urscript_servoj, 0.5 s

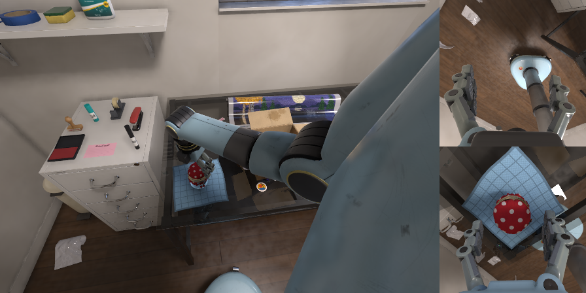R joints 8 5 70 -3 -76 -98, 408 -314 109, 4 -13 -99, -99 -15 -2, 88. L joints 26 0 88 0 -115 0, 501 241 349, 0 0 -100, 0 -100 0, 104. Torso joints 725. Camera 118 -63 642, 40 -53 -75, -80 -60 0
servoj([0.1347, 0.0874, 1.2216, -0.0498, -1.3181, -1.7163]) # right
rq_move(38) # right
servoj([0.4595, -0.0010, 1.5422, -0.0010, -2.0027, -0.0003]) # left
rq_move(0) # left
set_torso([0.725])

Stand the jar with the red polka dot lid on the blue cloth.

servoj([-0.1202, 0.1138, 1.6401, -0.0177, -1.2031, -1.6925]) # right
servoj([0.4592, -0.0009, 1.5431, -0.0011, -2.0026, -0.0004]) # left
